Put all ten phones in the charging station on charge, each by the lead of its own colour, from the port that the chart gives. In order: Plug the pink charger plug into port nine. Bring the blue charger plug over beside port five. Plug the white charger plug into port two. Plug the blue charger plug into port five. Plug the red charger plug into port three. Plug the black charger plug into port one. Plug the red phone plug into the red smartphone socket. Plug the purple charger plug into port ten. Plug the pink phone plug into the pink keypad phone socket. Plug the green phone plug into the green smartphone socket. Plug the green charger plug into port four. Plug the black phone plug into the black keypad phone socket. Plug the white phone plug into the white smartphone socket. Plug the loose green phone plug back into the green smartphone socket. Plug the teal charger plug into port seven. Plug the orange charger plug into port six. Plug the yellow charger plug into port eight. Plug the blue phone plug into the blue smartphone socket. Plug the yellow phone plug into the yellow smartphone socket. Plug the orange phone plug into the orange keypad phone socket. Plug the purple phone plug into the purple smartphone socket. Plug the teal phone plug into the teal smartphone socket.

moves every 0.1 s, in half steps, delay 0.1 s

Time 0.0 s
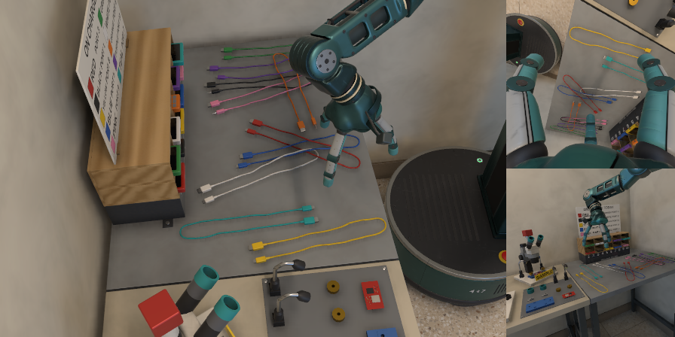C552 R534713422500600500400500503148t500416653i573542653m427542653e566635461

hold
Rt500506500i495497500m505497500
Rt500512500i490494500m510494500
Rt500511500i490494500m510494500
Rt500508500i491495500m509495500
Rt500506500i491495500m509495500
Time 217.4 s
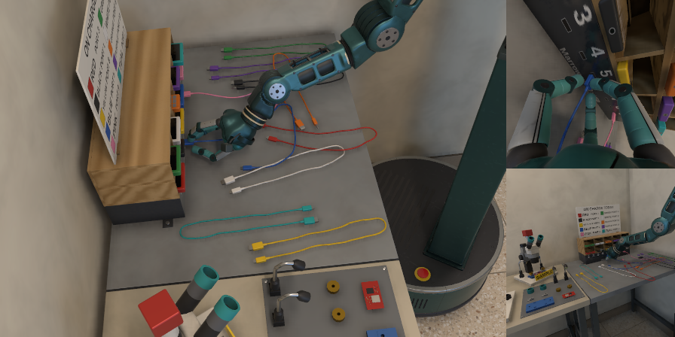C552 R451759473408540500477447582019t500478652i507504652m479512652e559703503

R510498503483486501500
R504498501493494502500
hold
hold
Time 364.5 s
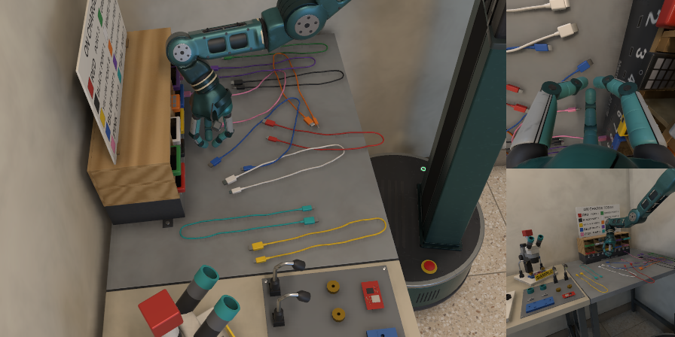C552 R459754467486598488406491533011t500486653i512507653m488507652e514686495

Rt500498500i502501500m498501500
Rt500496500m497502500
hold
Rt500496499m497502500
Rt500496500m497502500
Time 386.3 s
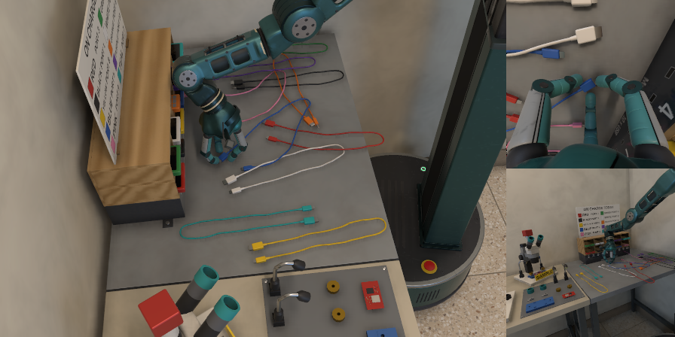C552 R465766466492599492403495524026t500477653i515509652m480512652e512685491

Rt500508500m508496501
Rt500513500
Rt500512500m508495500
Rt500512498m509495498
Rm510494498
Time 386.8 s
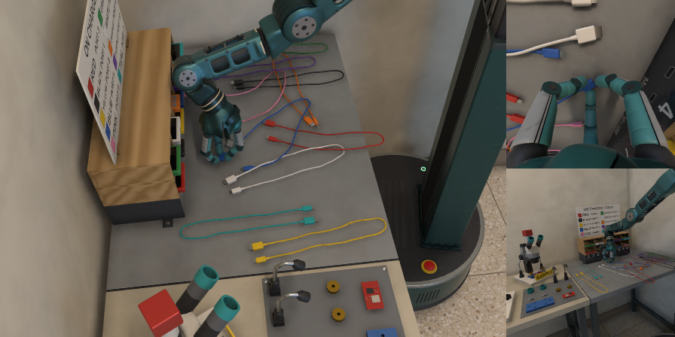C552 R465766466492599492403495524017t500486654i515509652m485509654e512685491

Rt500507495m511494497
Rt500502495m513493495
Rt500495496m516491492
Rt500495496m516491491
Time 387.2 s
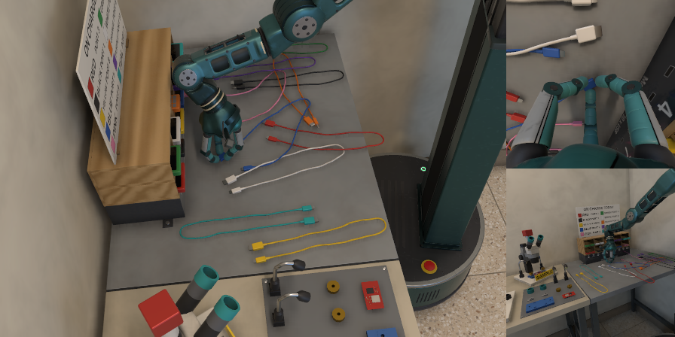C552 R465765466492599492403494524015t500486652i515509652m487508655e512685491

hold
hold
Rt500508503m492505503
Rt500509503
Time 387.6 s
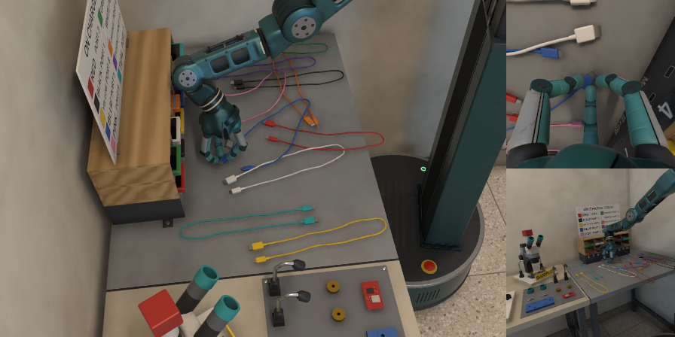C552 R465766466492599492403494524012t500479650i515509652m496502650e512685491

R500500500m491505504
R498498501m494503502
R498488501m497501501
R498476501m501499500
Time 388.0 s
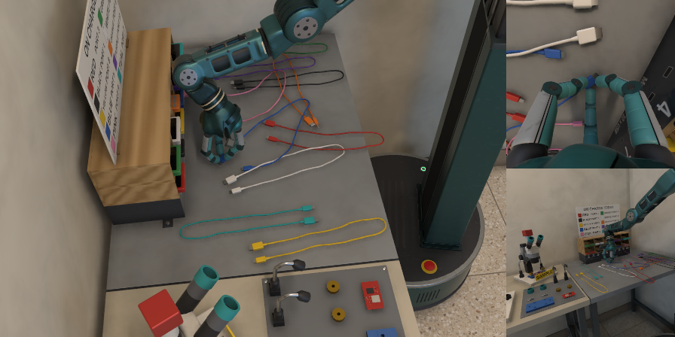C552 R465765466492599492403495524015t500487653i515509652m486508654e513687492

R500476500m503498499
Rm504498498
hold
hold
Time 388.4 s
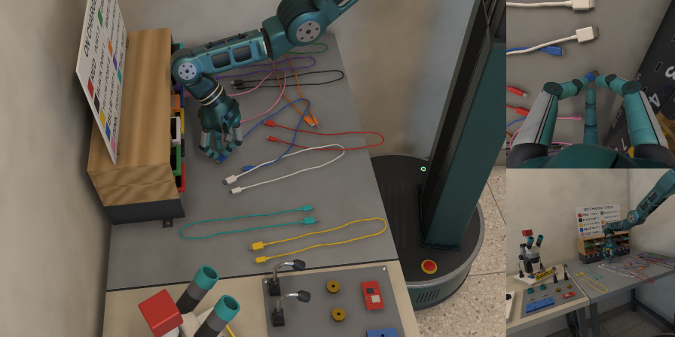C552 R465761466492599492403494524012t500488653i515509652m488507653e514688492

hold
hold
hold
hold
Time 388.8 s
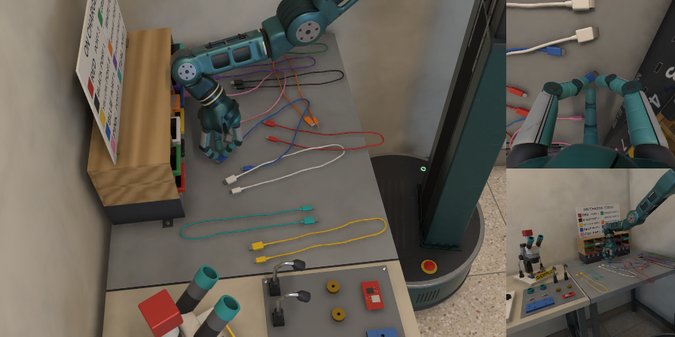C552 R465761466492599492403494524012t500488653i515509652m489506652e514688492

hold
hold
R495496511
R492494521
R493496517
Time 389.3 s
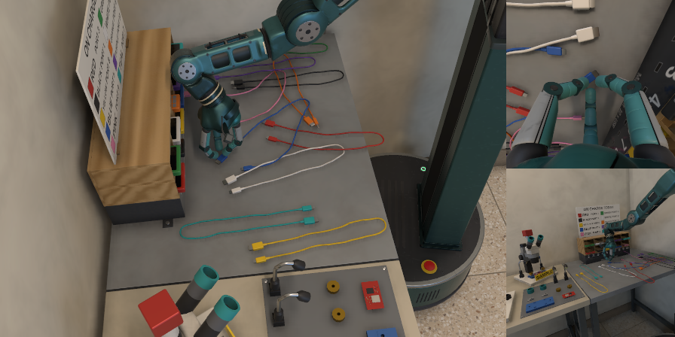C552 R464761467492599492403494524012t500488653i515509652m489506652e514688493

hold
hold
hold
Rt500492500m495503499
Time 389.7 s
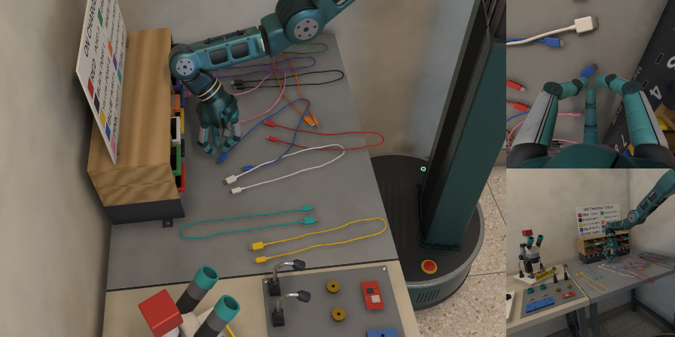C552 R464760469492599492403494524012t500488653i515509652m489506652e514688493

Rt500493499
Rt500493499m495503500
Rt500494500m493504501
Rm495503501
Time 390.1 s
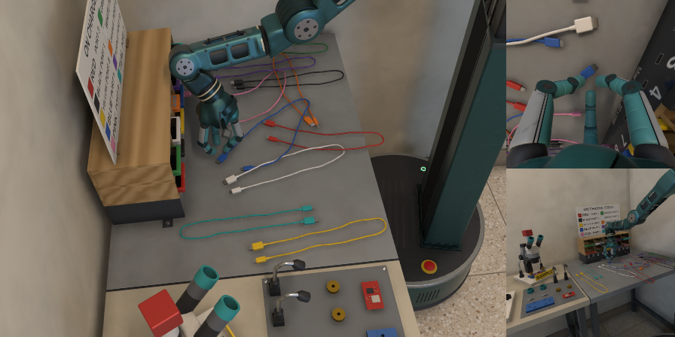C552 R464760469492599492403494524022t500479652i515509652m483510652e514688493

hold
hold
hold
hold
R505506489499492502500
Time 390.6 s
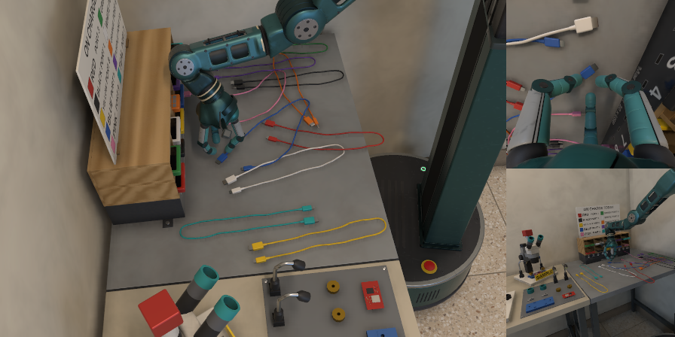C552 R464760469492599492403494524026t500476652i515509652m480512652e514688493

R510514480499484502500
R509522484500486500500
R502522492500494500500
R501516498
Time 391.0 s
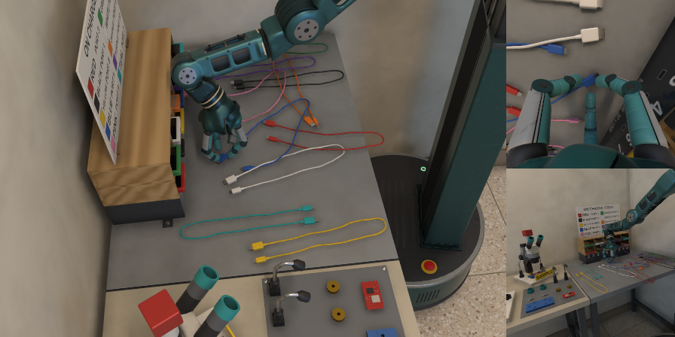C552 R465764466492599491401494516026t500476652i515509652m480512652e513686491

R500510500
hold
R499502502
hold
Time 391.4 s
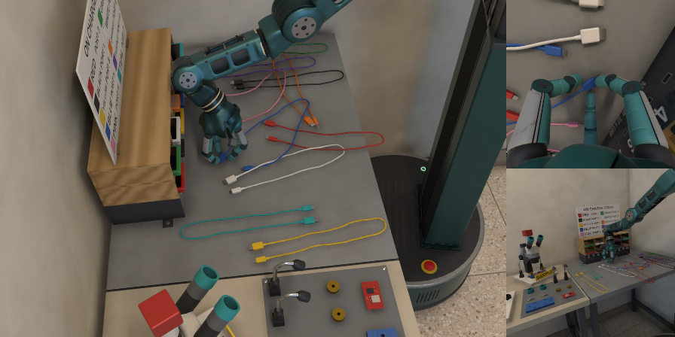C552 R465766466492599491402493516026t500476652i515509652m480512652e512685491

Ri501500501
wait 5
Ri500500499
hold
Ri499500499
R501498498
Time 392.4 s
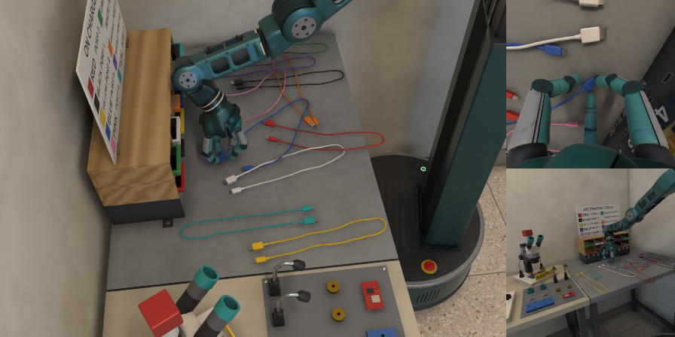C552 R465766466492599491402494516027t500476652i516509652m480512652e512685491

Ri498499500
R500498500
Ri500500501
hold
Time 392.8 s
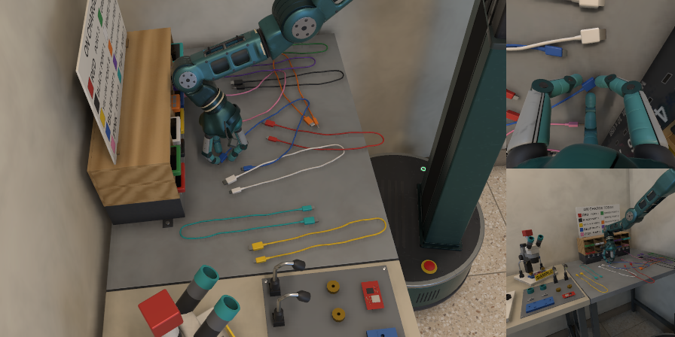C552 R465765466492599491402494516026t500476652i514508652m480512652e512685491

Ri502501501
Rt500508500m505497501
hold
hold
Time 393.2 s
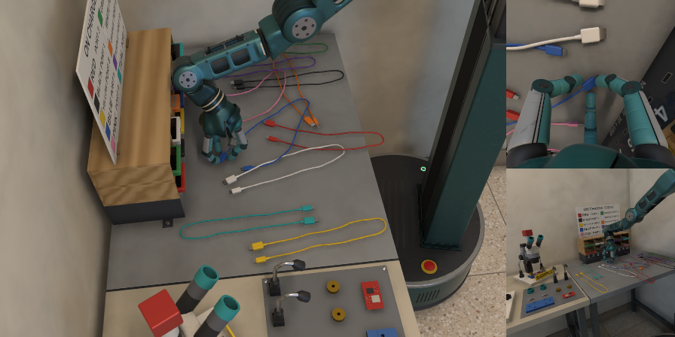C552 R465765466492599491402494516022t500480652i516509653m482511653e512685491

Rm506497500
Rt500502500m506497500
Rt500503499i499500499
Rt500504499i498499499m508496498
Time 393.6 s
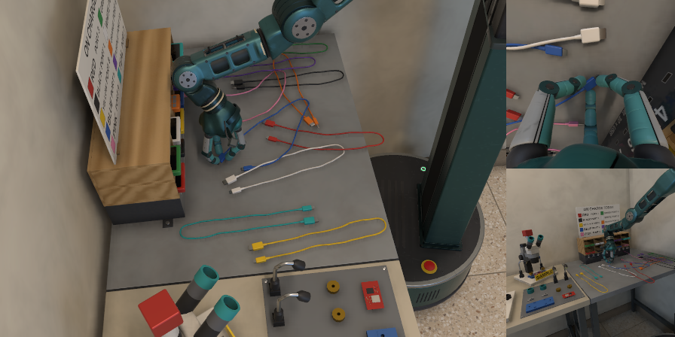C552 R465765466492599491402494516018t500483653i516509653m485508655e512685491

Rt500505498m510494495
Rt500506498m510494495
Rt500507497i501500500m510494495
hold
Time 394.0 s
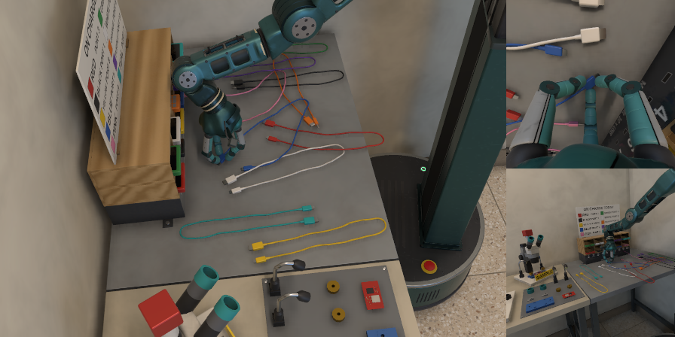C552 R465765466492599491402494516016t500483653i515509652m487508654e512685491

Rt500501499m504498497
Rt500502498
Rt500494499m498501499
Rt500495498i500500501m496502500
Rt500494499m494504501
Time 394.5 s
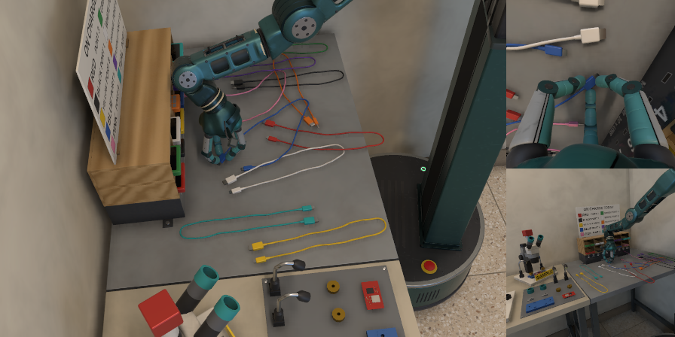C552 R465765466492599491402494516020t500479652i515509652m486508653e512685491

Rt500497500m496502501
Rt500500501i500500499m499501500
Rm501499500
Rt500502501i500500499
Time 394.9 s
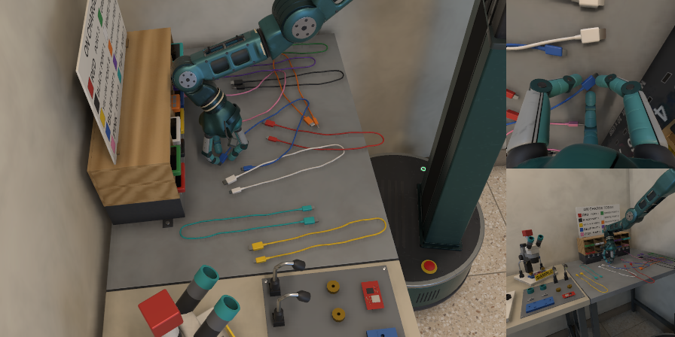C552 R465765466492599491402494516025t500477652i515509652m482511654e512685491

hold
hold
Ri500500501
hold
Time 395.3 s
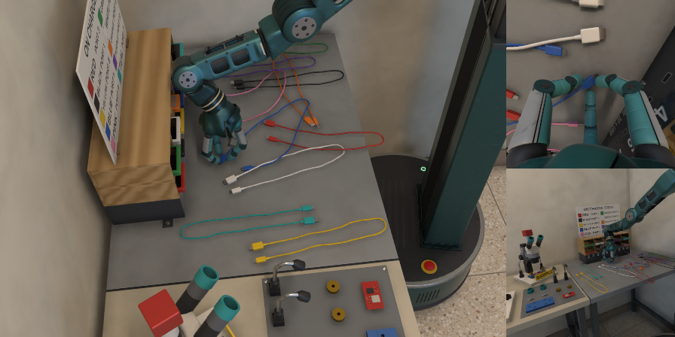C552 R465765466492599491402494516023t500478653i515509652m483510654e512685491

hold
hold
hold
R500502500
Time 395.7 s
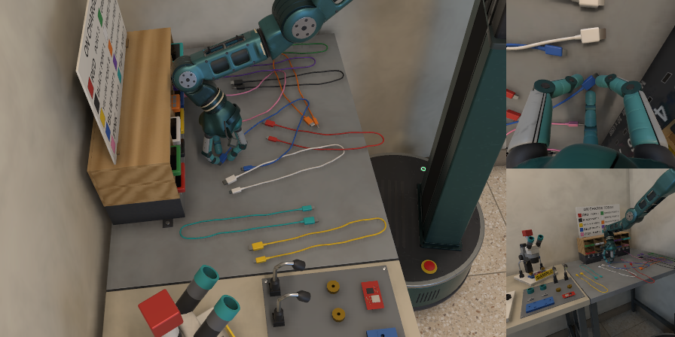C552 R465765466492599491402494516023t500478653i515509653m483510654e512685491

R500504500
Ri500500499
hold
hold
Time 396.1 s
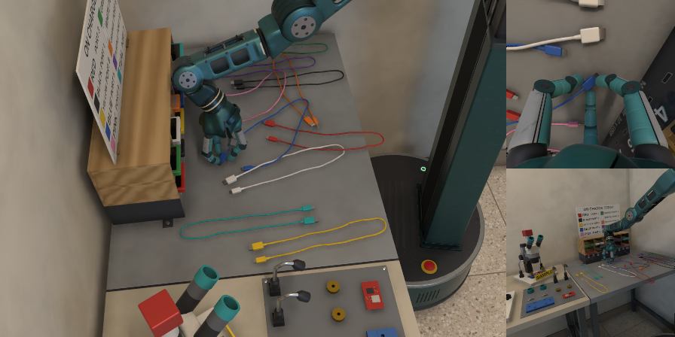C552 R465766466492599491402493516023t500478653i515509652m483510654e512684491

Rm500500501
Ri500500501
hold
hold
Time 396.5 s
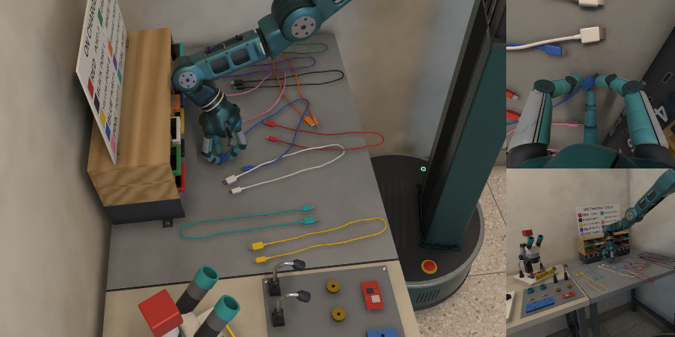C552 R465765466492599491402493516023t500478653i515509652m483510654e512684491

Ri500500501m499501501
hold
hold
R501504498504500501500i500500499m498501500
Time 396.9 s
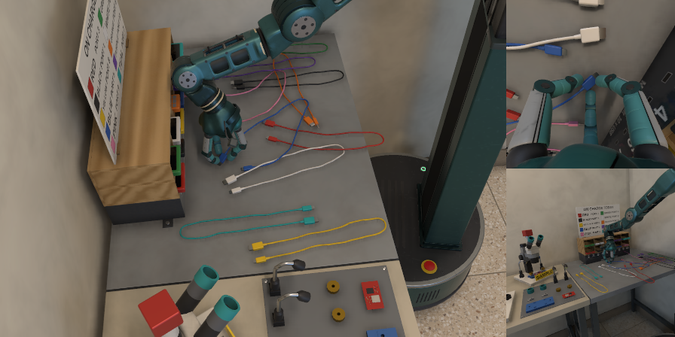C552 R465765466492599491402493516023t500478653i515509653m483510655e512684491

R501504498508500502500
Ri501500498m497502499
R502502501
Ri501501500m499501500
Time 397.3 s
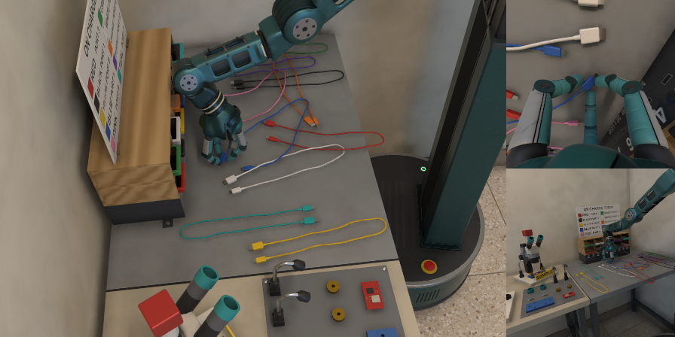C552 R465766465491599495402492516024t500478653i515509651m482511654e512685490

Ri501500501m501499500
Rt500499501i499499502
Rt500498501i497498501m503498501
Ri496498501m502499501
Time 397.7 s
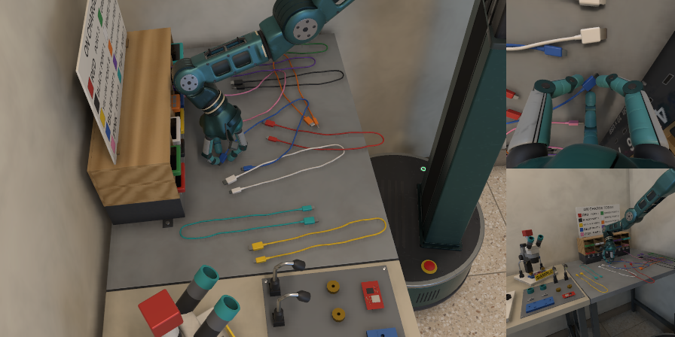C552 R465766466491599494402492516024t500478653i515509653m482510654e512685490

hold
R501504502502500501500t500500499i498499500
R501504502i500500499
Rt500501500i501501499
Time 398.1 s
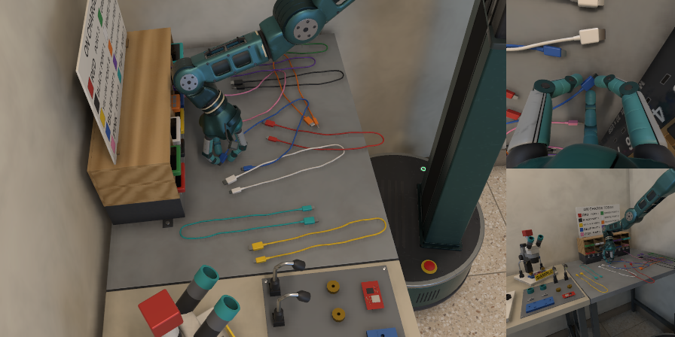C552 R465765465490599495402491516022t500477653i514508653m483510655e513686490

Rt500507500i503502499m506497498
Ri503502499
Rt500508499i503502500m508495497
Rt500509498i501501500m508496496
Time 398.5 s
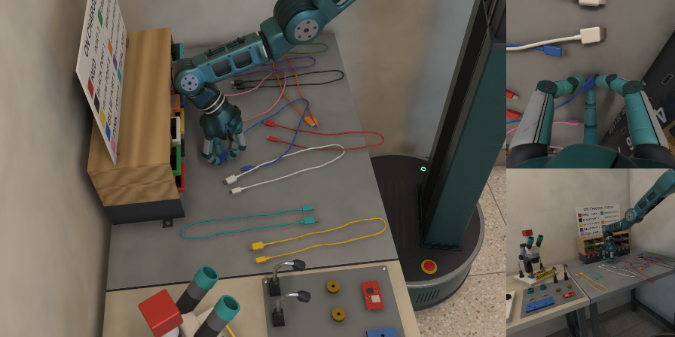C552 R465766466491599495402491516019t500482653i517510652m486508654e513686490

Rt500510497i499499501m510494495
Rt500511496
Rt500511495
Rt500511494i497498500
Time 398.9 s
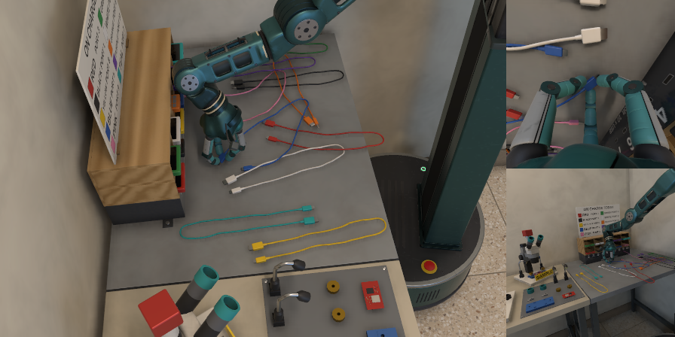C552 R465766466491599495402492516017t500484653i517510653m486508654e513686490

Rt500510493i496498500
Ri495497500
Ri494497499
hold
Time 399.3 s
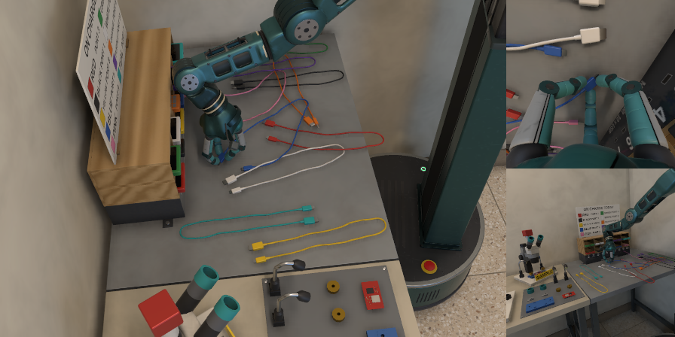C552 R465765466490599495402491516016t500484652i516509653m487508654e513686490

hold
R502498501
R502492501
R502482501
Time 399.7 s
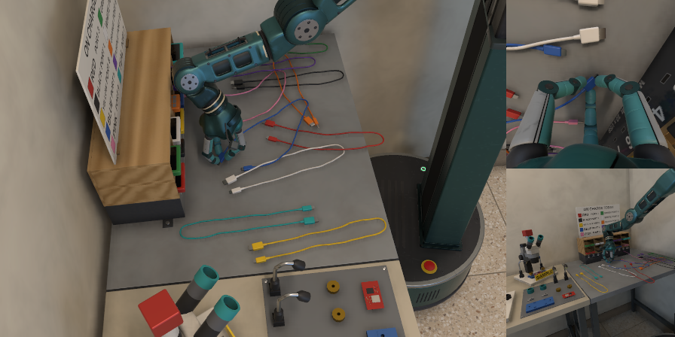C552 R465765466490599495402491516014t500484651i513507653m486508654e514687490

R500474500t500500502i505503499
R498480499i505503500
Rt500502502i505503500
Rt500506499
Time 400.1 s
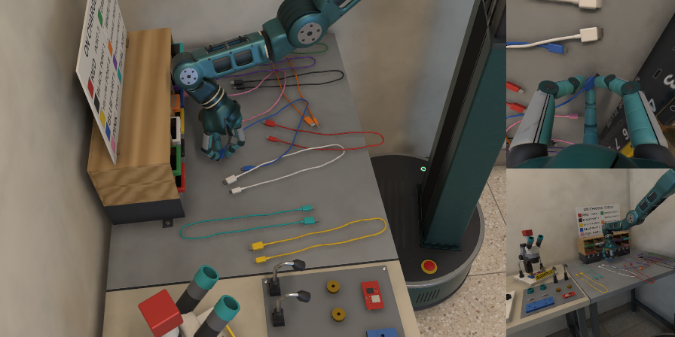C552 R465761466490599495402491516017t500480655i516509652m489506653e515688490

Rt500510496i499500500m508495495
Rt500513493m509495495
hold
Rt500504497i495497501
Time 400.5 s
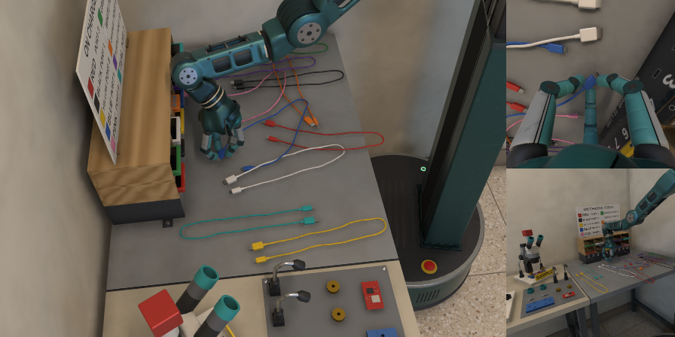C552 R465761466491599495402491516017t500482654i516509652m488507653e515688490

Rt500505497
Rt500506496
Rt500510495i495497500
Rt500512494i495497500
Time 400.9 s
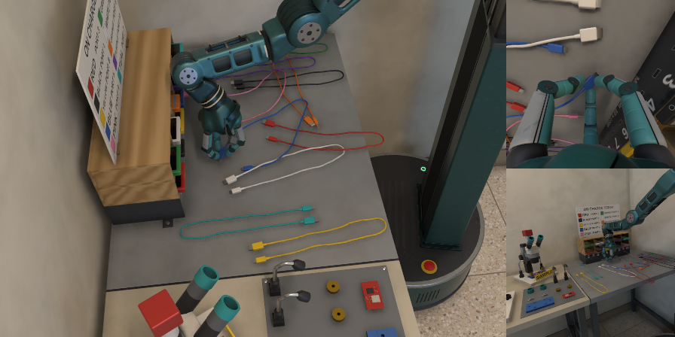C552 R465761466491599495402491516015t500481653i513508654m489507653e515688490

Rt500514494i494497499
hold
hold
hold
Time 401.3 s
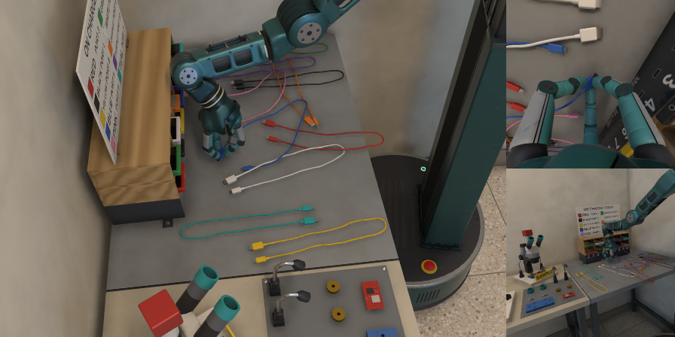C552 R465761466491599495402491516012t500483652i510506655m487507653e515688490

Rt500501500i499499498
Rt500502501i500500498
Rt500503501i501500499m510494495
Rt500507499i498499498
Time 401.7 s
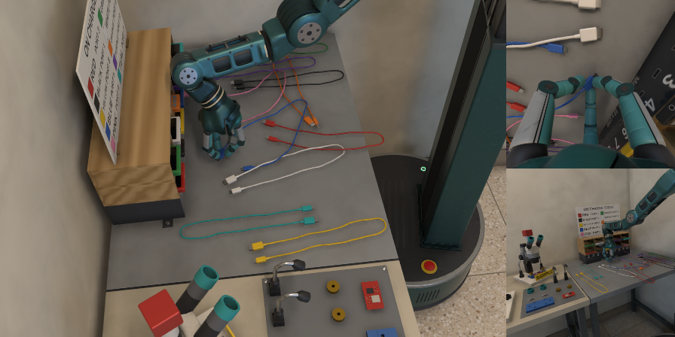C552 R465761466491599495402491516014t500480654i511507654m489506653e515688490

Rt500511496i496497497
Rt500514493i493496496
hold
R498502499499500504500
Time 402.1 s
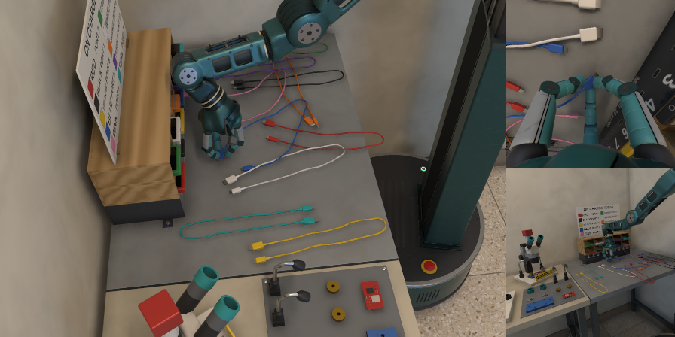C552 R465761466491599495402491516013t500483654i511507653m488507653e515688490

R496506499498500508500t500502498i496498499
R494508498497500512500t500502498i494497499
R492508498496502515500t500503497
R494508498494502521500t500506496i493496498
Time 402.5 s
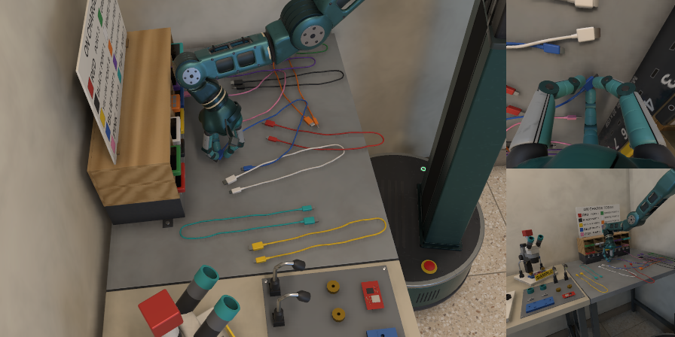C552 R464762465484599493402485516013t500481653i510506654m488507653e518693491

R496504499491502524500t500509495i493496496
R498500499491502524500t500511496
R502494501493502525500
R506490502493502525500
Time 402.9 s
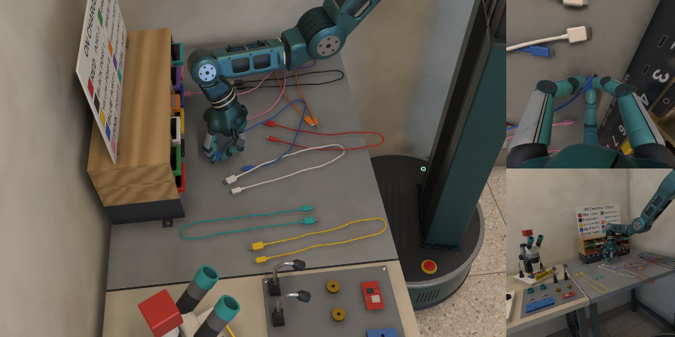C552 R462763465468594488406470519012t500482652i510506654m488507653e529703495

R510486503493502525500t500503500i499499498
R512484503493502523500t500504500i499500498
R512484503495502519500t500506499
R508486502494500513500t500510497i497498497
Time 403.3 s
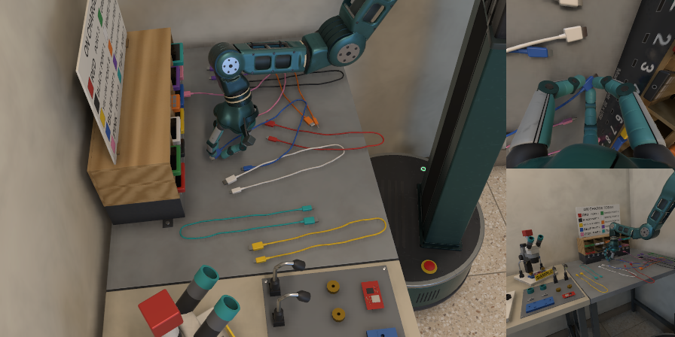C552 R464759465452586484413455522013t500481654i511506653m488507653e540710498

R506490502496500507500t500512495i495497497
R504496501499500504500t500514493i493496497
hold
R500500500
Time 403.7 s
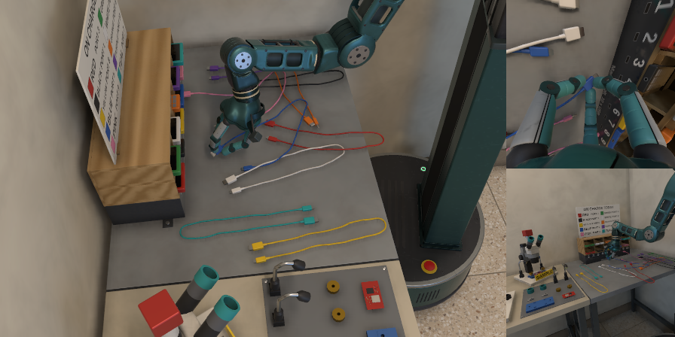C552 R465757466447583483416451523013t500483653i511506653m487507654e543712499

hold
hold
R498482501499502502500
R495456503496506505500
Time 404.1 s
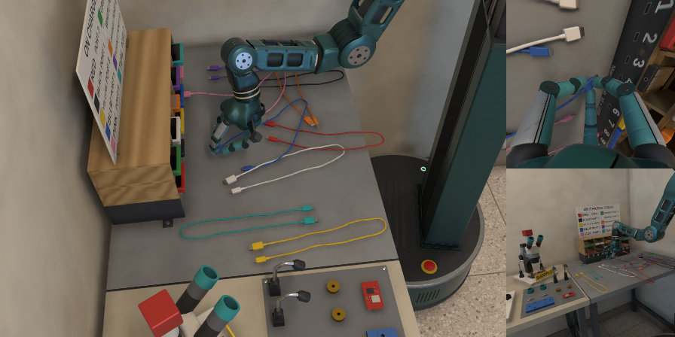C552 R465757466447583483416451523012t500484653i510506653m487508654e543712499

R488430507490516507500
R480414511485530508500
R473406515479542507500
R468404518475548501500
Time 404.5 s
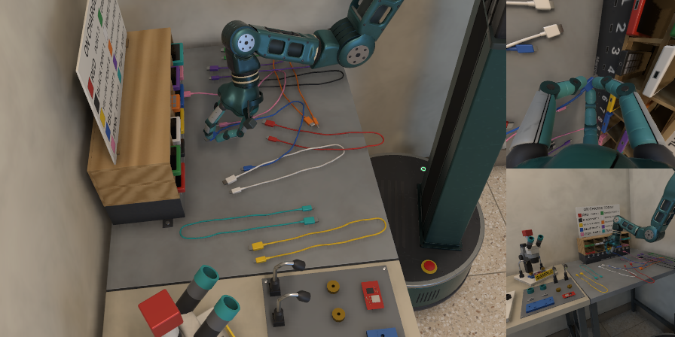C552 R461741467440579485424449540012t500484653i510506653m487508654e541711500

R464404519474548495500
R460406518476546491500
R454416516479540488500
R448428516482534482500
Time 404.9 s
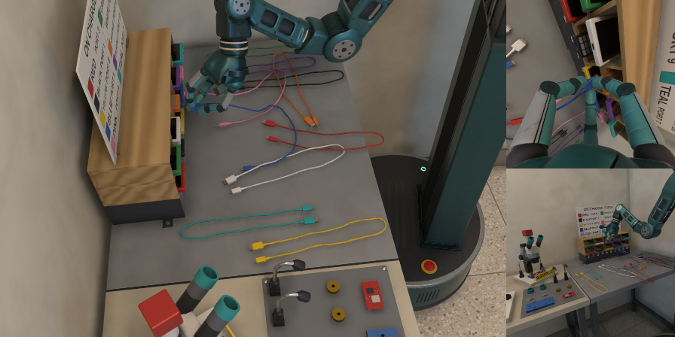C552 R453721471439579492442463572012t500484653i510506653m487508654e530704500

R447456510488522482500
R451490503496512484500
R469508500499506489500
R485506500
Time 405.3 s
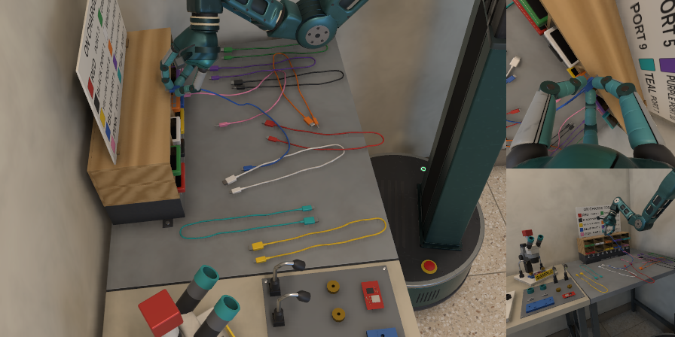C552 R443715473450586495449475582012t500484653i510506653m486508654e519695500

R498500499500500500500
R502500501
hold
hold
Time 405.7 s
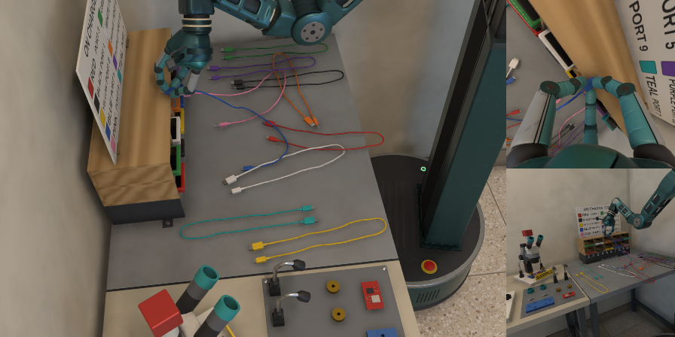C552 R443715473450586495449475582012t500484653i510506653m486508654e518695500

hold
hold
hold
hold
R501502498501500504500t500500499i498499499
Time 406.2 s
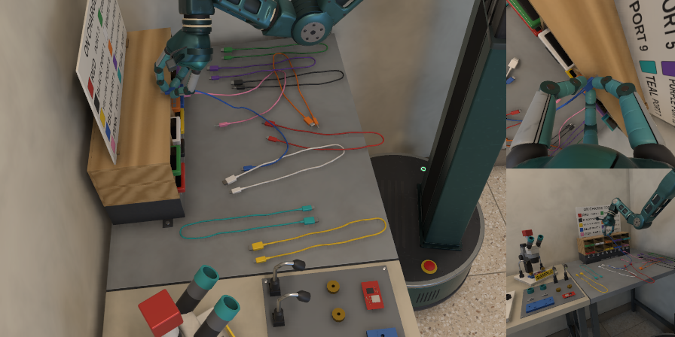C552 R443715473449586495449475582012t500484653i510506653m486508654e518695500

R501504496500498506500i497498499m509495496
R501506496i495497498
R501504498499500502500t500505498i494496497
Rt500508498i493496497
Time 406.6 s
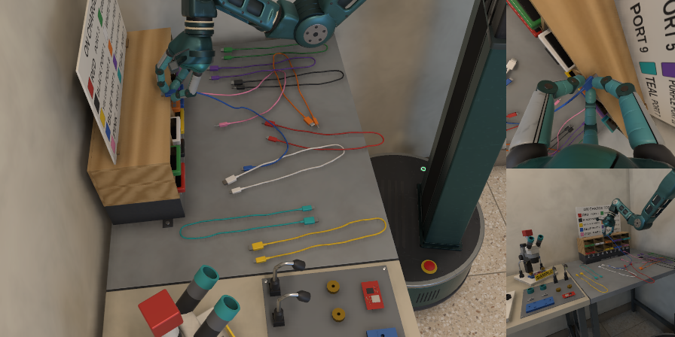C552 R443716472447585495449473582013t500481653i510506653m488507653e520696500

Rt500511497i492495496
hold
Rt500502499i499499499
Rt500498499i498499498m498501500
